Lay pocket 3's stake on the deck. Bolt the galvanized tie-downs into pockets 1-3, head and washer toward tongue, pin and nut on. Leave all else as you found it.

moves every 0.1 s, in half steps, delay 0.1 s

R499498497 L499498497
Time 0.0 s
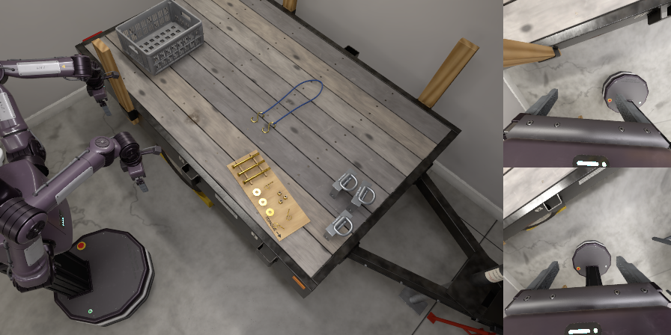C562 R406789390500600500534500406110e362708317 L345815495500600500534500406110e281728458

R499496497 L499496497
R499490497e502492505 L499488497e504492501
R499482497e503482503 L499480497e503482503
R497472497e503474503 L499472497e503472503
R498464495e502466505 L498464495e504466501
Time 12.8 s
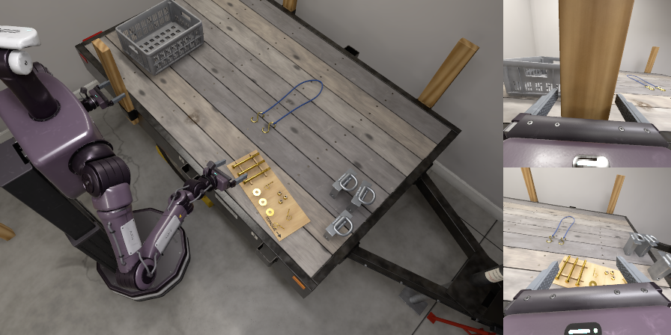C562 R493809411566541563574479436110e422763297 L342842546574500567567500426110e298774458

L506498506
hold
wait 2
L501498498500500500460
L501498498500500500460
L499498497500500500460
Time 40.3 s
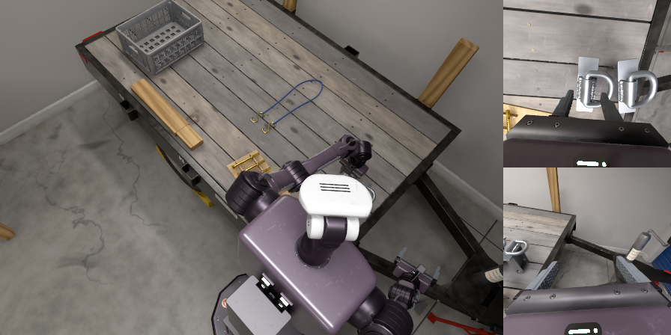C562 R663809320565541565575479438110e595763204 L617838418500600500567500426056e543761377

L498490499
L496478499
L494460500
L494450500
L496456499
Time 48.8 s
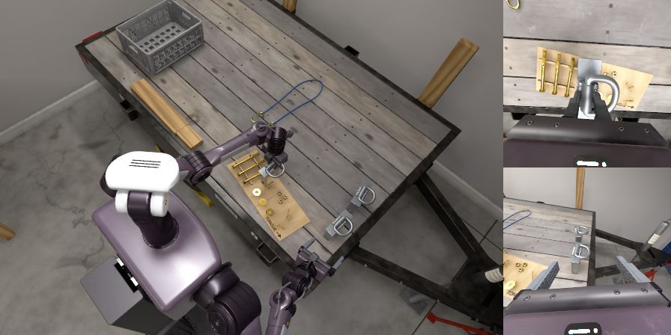C562 R578809329565541564575479437110e507763213 L533831428500600500566500425024e457762386

hold
hold
hold
L487486500500496500500
L475482506500488500500
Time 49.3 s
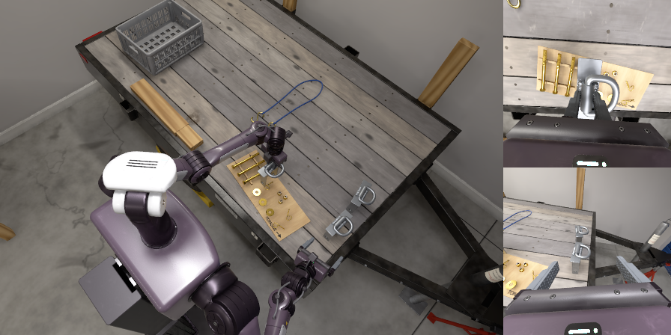C562 R577809329565541564574479437110e507763213 L532831428500600499566500425024e457762386

L457476515500478500500
L442470522500470500500
L424468529500460500500
L412466535501450498500
L401468540500446500500
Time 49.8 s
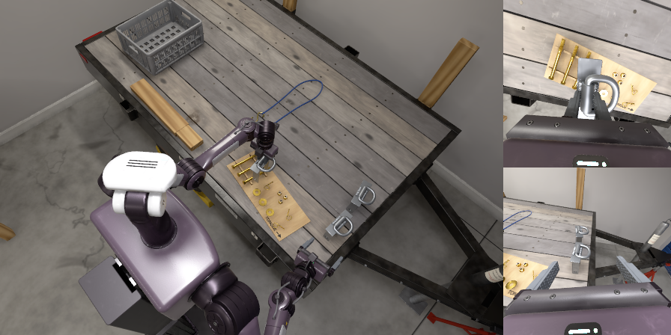C562 R577809329566541564574479437110e507763213 L519826433500600499582500443024e451770382

L400474539500446500500
L400484539502444501500
L400492539502444501500
L401500542500444500500
L401508540500444500500
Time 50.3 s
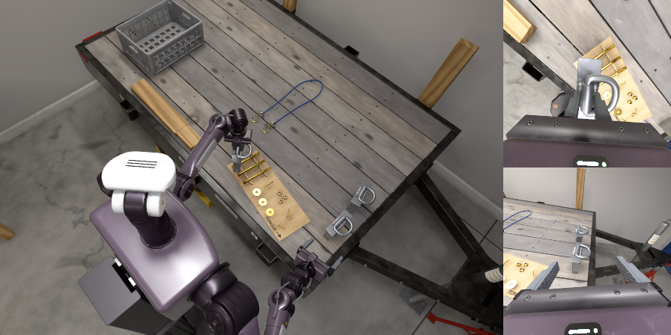C562 R577809329566541564574479437110e507763213 L489823445500600500600500498024e439778374

L404518539500446500500
L407524537500448500500
L410530534500450500500
L413532531500452500500
L424528529500460500500
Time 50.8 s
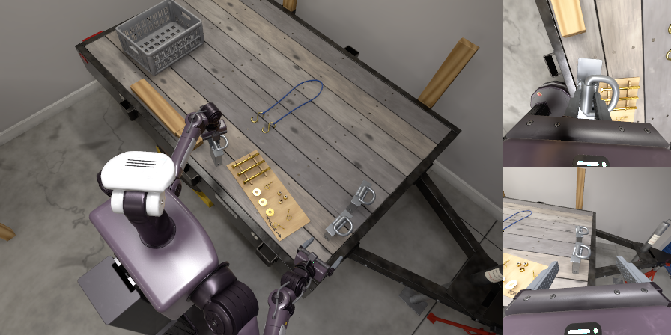C562 R577809329566541564574479437110e507763213 L466831455500600500590500544024e430781375

L441520524500468500500
L461510514500478500500
L477502505500486500500
L492494499
L499490497
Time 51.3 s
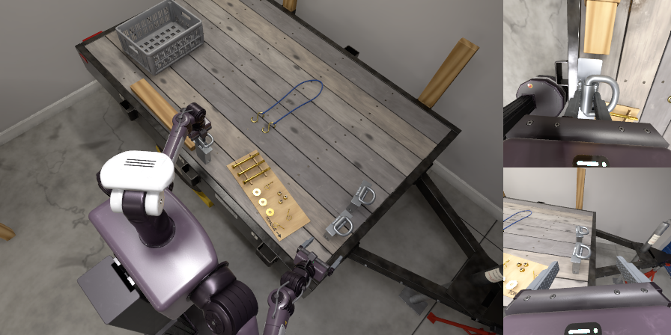C562 R577809329566541564574479437110e507763213 L451839461500600500574500567024e424781377

hold
hold
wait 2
L501490496
L503490497
hold
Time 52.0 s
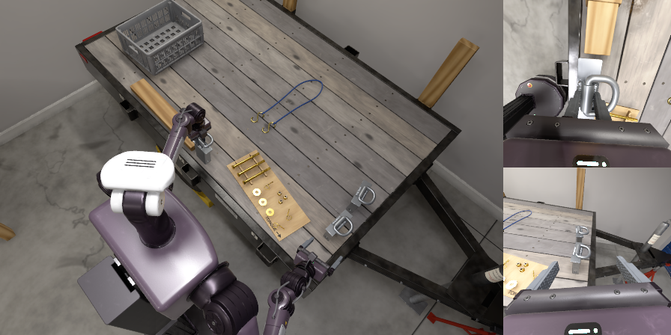C562 R577809329566541564574479437110e507763213 L451839461500600500574500567024e423781377

hold
L499488496
hold
L496490492
L488490487
L472492477497500497500
L456492463496498494500
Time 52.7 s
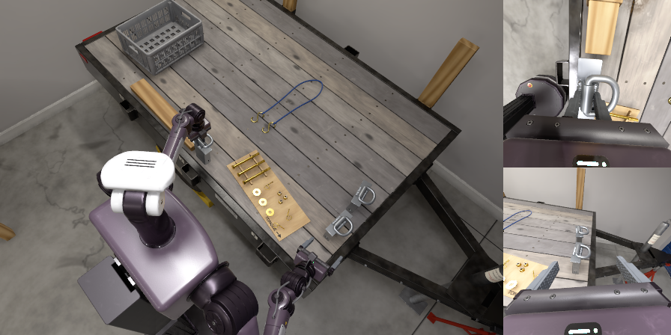C562 R577809329566541564574479437110e507763213 L450839461500600500574500567024e423781375

L444494455494498494500
L439494451493500495500e508508471
L443498457493500495500
L458504468495500496500
L477510481
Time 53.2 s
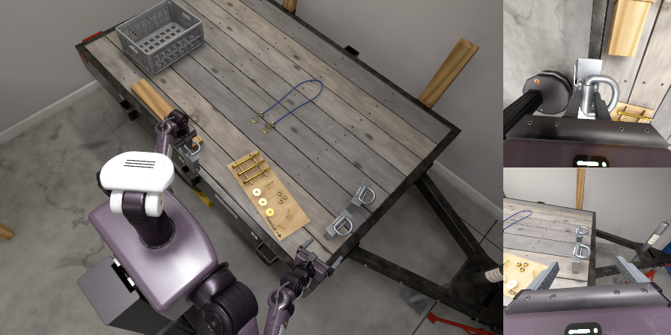C562 R577808329566541564574479437110e507763213 L435840450506600494573500568024e425784366

L491518490
L494514500
L492502506
L494496504502500501500
L504500495507500505500
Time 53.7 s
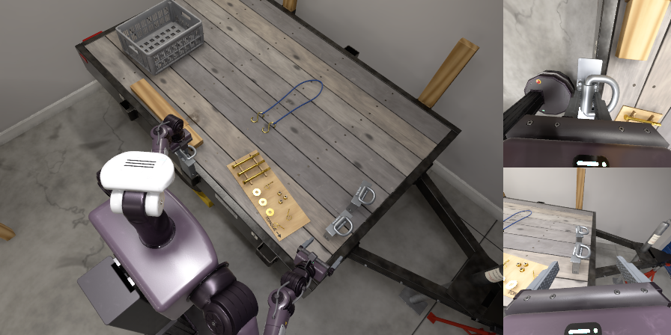C562 R577809329566541564574479437110e507763214 L431846448506600493574500568024e422785365

L510504484510500508500
L510502482510500508500
L509500486506500506500
hold
hold
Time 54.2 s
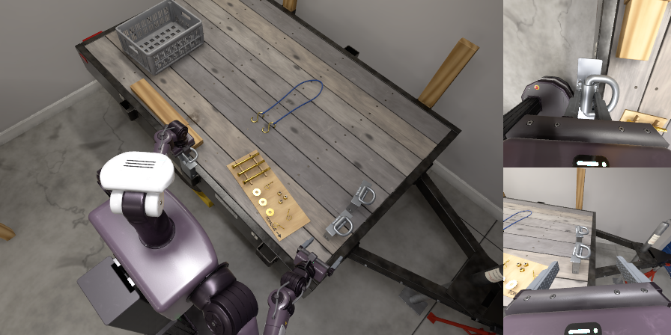C562 R577808329566541564574479437110e507763214 L433849446500600500574500568024e416786360

L501490498501500498500
hold
hold
L499498496
L499512497
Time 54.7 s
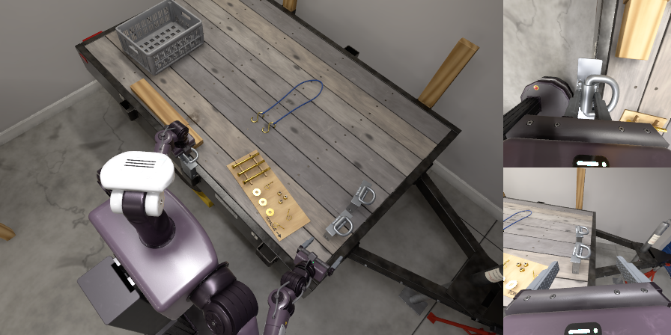C562 R577809329566541564574479437110e507763214 L434849446500600500574500568024e416786360

L499530497
L499544497
L499554497
L501558498
L499554497
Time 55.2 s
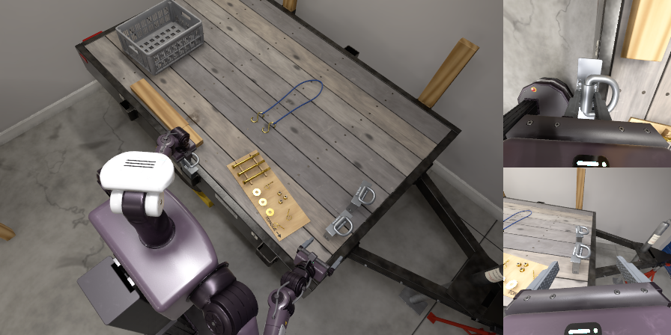C562 R577809329566541564574479437110e507763214 L433861446500600500574500568024e411785363

L499544497500500500500
L497528497
L496516494
L495508496e493496514
L497504497e495496513
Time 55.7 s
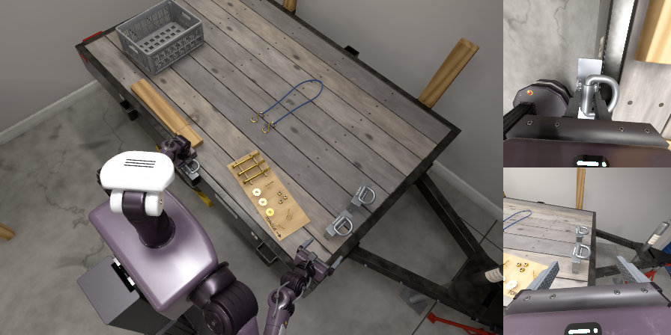C562 R577809329566541564574479437110e507763214 L433875446500600500574500568024e409784367

hold
hold
hold
R499498496500500500460 L499498497500500500526
R499498496500500500460
R499500497500500500460
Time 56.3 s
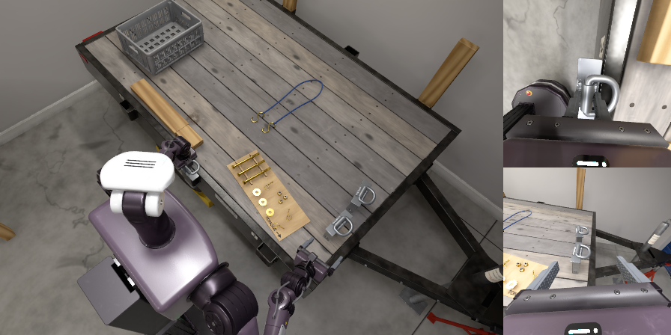C562 R577808329566541564574479437110e507763214 L433876446500600500573500568024e408783369

hold
R498498499500500500460
R499498497500500500467
L499500496
hold
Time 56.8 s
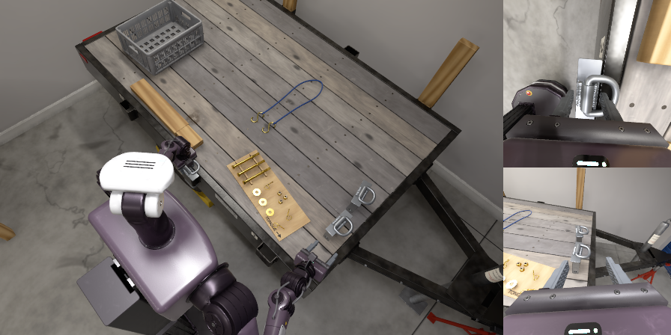C562 R577809329566541564574479437070e508763214 L433876446500600500573500568050e408783369

hold
R498498499
hold
hold
Re485510505
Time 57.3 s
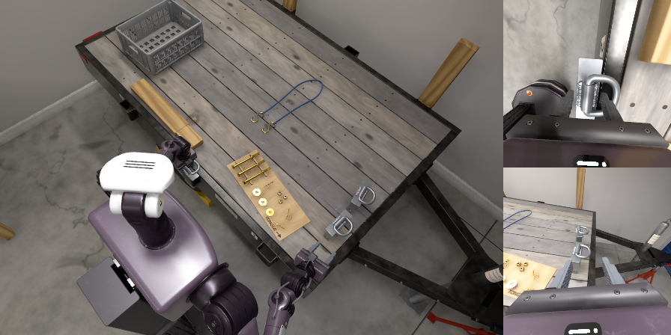C562 R577809329565541564575479437056e507763214 L433876446500600500573500568050e408783369

Re459524513
Re442530520
Re436532526
Re436530533
Re438528538
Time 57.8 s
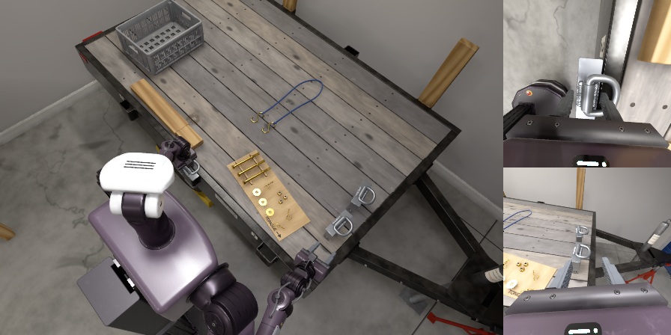C562 R577809329566541564574479437056e496769217 L433876446500600500574500568050e408784369

Re439526540
Re442524545
R501498498e444522550
Re447520554
Re449516556
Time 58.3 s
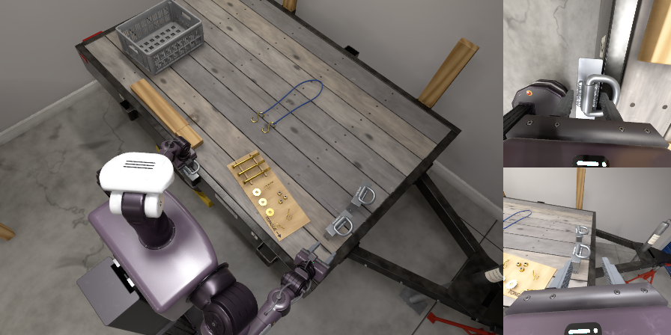C562 R577808329566541564575479437056e479775229 L433876446500600500574500568050e408783369

Re454514558
R508502496497504501500e473512546 L501488498
R517506493493510502500 L501474498
R536514487486518504500 L501454498
R551522482478526507500 L501440496
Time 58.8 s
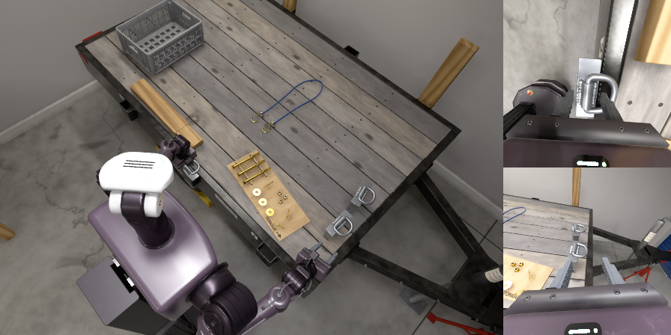C562 R580810328568544558571477434056e469779242 L433873446500600500574500568050e408784368

R563530477470534513500 L501448498
R565538476464540524500 L499466497
R554542485465538534500 L498482499
R537540492470532545500
R521536501475524555500
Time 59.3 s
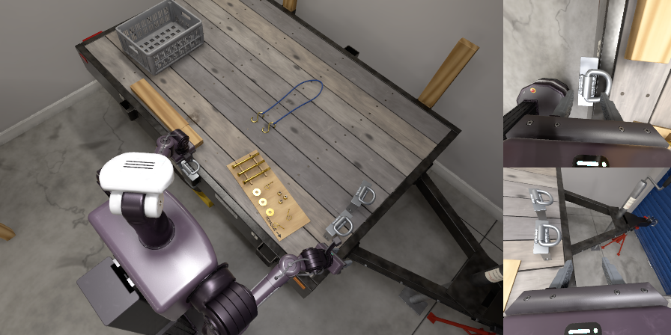C562 R596820324568571519554469422056e484786260 L433863446500600500574500568050e410785363

R505532510480516559500
R491524520483506560500
R482516528490498560500
R477506530494492553500
R476500528498490544500 L499498497
